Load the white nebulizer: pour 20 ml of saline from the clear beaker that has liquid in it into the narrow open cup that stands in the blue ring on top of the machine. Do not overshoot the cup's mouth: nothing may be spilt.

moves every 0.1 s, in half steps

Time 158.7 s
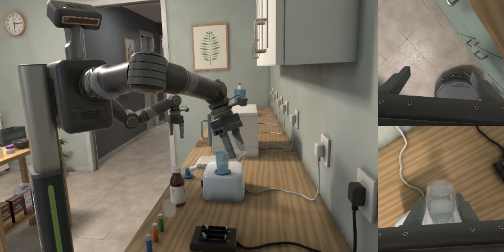C511 R535570475527594479438500421053e473499434 L474598681500600500556500417110e411563648

R496496497520500525500
R496496497520500525500
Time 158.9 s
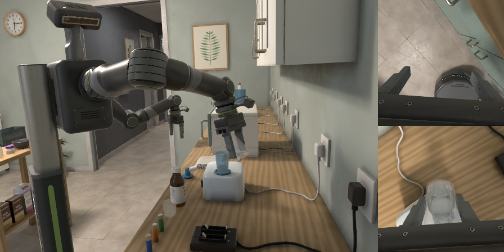C511 R535569475518597486438500421053e473498434 L474598681500600500556500417110e411563648

R495498498516500521500
R493498499511500512500
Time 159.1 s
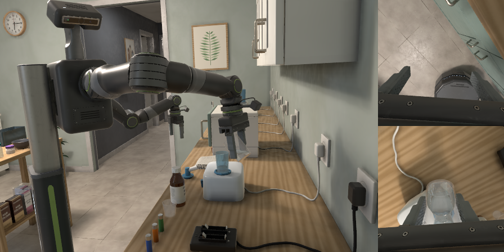C511 R536570475509599493438500421053e474502434 L474598681500600500556500417110e411563648

R493496499505500504500
hold
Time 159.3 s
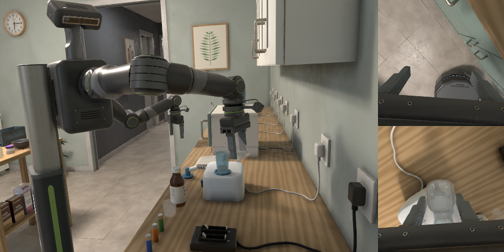C511 R535570475507600495438501421053e474502434 L474598681500600500556500417110e411563648

hold
hold
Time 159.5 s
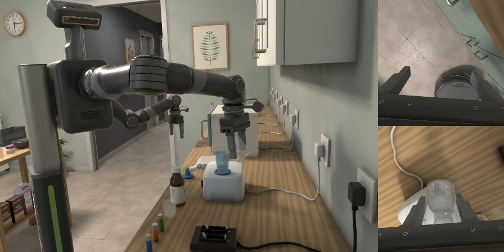C511 R535569476507600495438500421053e474502434 L474598681500600500556500417110e411563648

R496500493502500504500
R497502490507500510500
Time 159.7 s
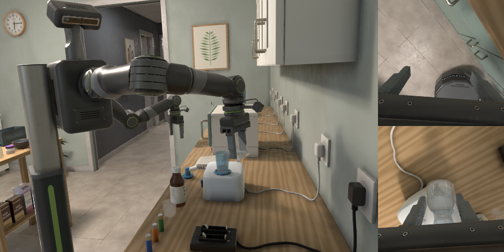C511 R535570475506600495438500421053e474503434 L474598681500600500556500417110e411563648

R495504487513502516500
R494504480516504521500
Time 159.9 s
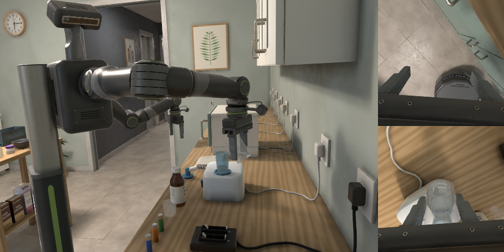C511 R536570474500600500438500422053e474506434 L474598681500600500556500417110e411563648

R491504480519508524500
R489506476521512523500
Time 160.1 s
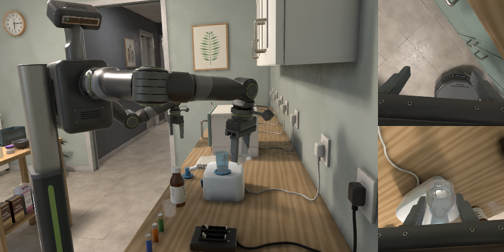C511 R535571472491599508436500423053e474509434 L474598681500600500556500417110e411563648

R487508475521516523500
R487508475519518522500
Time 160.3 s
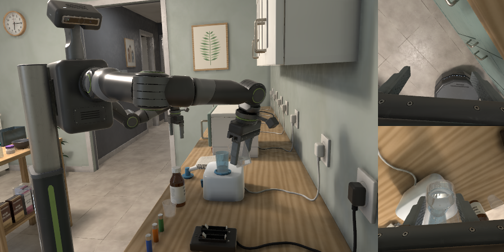C511 R535572469483597517431501428053e474512434 L474598681500600500556500417110e411563648

R486508478519520519500
R486508478518522517500
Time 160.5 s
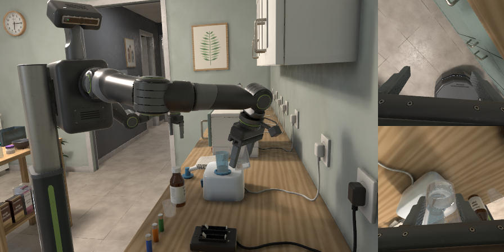C511 R534574466477594526426501433053e474515434 L474598681500600500556500417110e411563648

R486510478517524516500
R486512478518526513500
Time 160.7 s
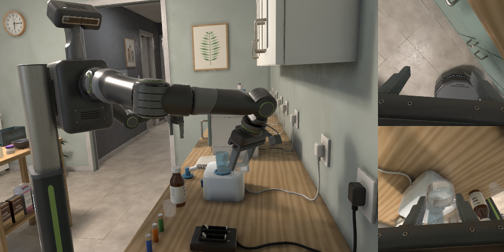C511 R533575464474590535420500440053e474516434 L474598681500600500556500417110e411563648

R485516481517526511500
R487520484516528509500
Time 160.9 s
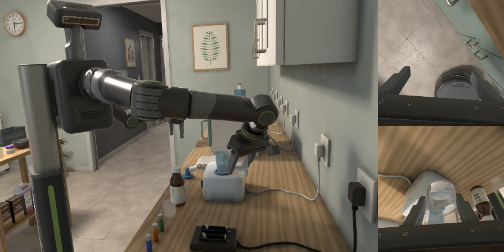C511 R531577462474586543414500448053e473517434 L474598681500600500556500417110e411563648

R488528486513530507500
R489538488509532504500
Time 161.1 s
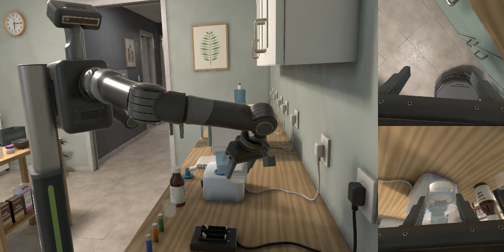C511 R531580460477583551409500459053e471519433 L474598681500600500556500417110e411563648

R488552491504528500500
R490562494502522499500
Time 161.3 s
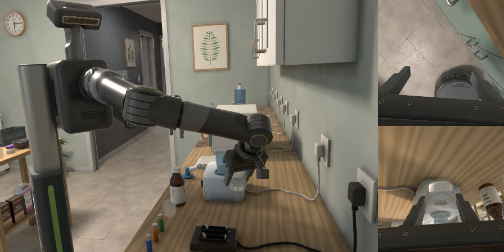C511 R530584459481582554406500467053e468521431 L474598681500600500556500417110e411563648

R495564498500514500500
R496562500
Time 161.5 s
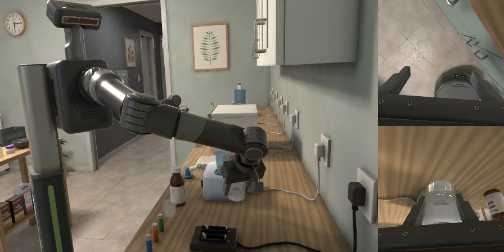C511 R529594458486581556403500475053e467527432 L474598681500600500556500417110e411563648

R496550502497502499500
R496536502
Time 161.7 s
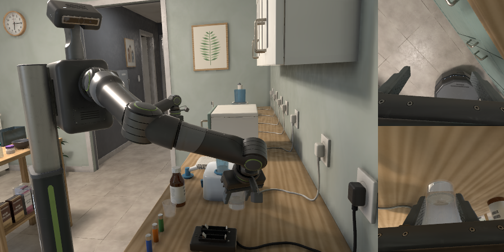C511 R529600459486582556403500475053e467532433 L474598681500600500556500417110e411563648

R496524500
R496514500
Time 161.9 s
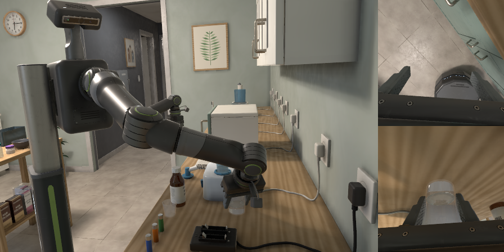C511 R529603459486582555403500476053e467535434 L474598681500600500556500417110e411563648

hold
hold
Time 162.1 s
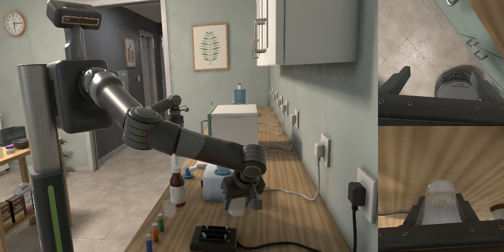C511 R529604459486582555403500476053e467535435 L474598681500600500556500417110e411563648

hold
hold
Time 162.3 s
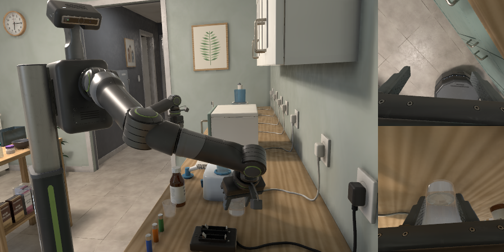C511 R529604459486582555403500476053e467535435 L474598681500600500556500417110e411563648

R496500502502500499530
hold
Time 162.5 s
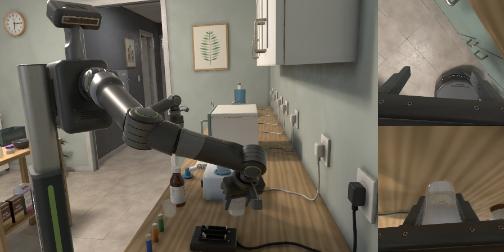C511 R529604459486582556403501476053e467535435 L474598681500600500556500417110e411563648

hold
hold
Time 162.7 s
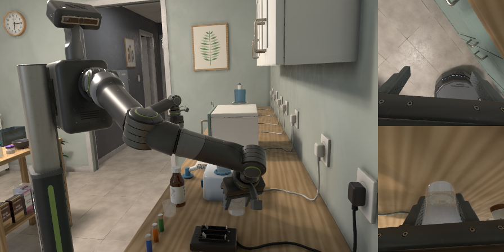C511 R529604459486582556403501476054e467535435 L474598681500600500556500417110e411563648

hold
R498496501500500500500
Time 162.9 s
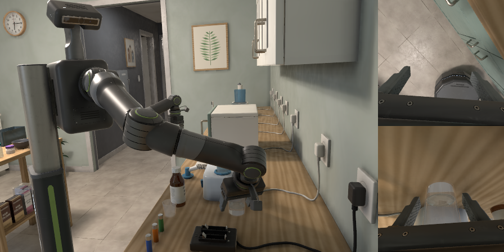C511 R529604459486582556403501476082e467536435 L474598681500600500556500417110e411563648

hold
R496496500
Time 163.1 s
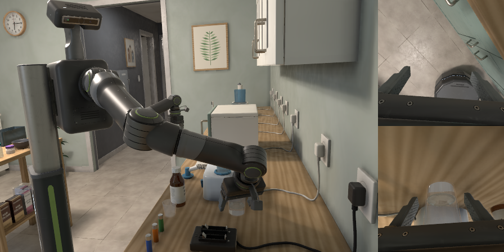C511 R529604459486582556403500476083e467536435 L474598681500600500556500417110e411563648

R496496500500500500527
R496488497
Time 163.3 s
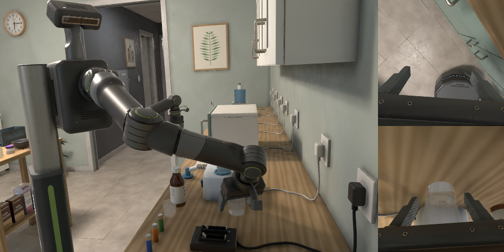C511 R529604459486582556403500476083e467536435 L474598681500600500556500417110e411563648

R498474492
R500452484
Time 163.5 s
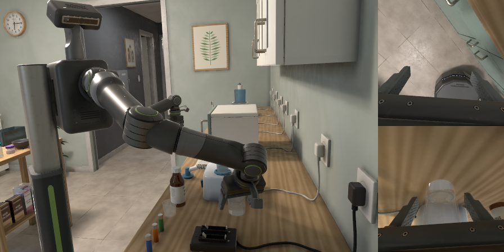C511 R529602458486582556403500476083e467534434 L474598681500600500556500417110e411563648

R502430478
R504414473
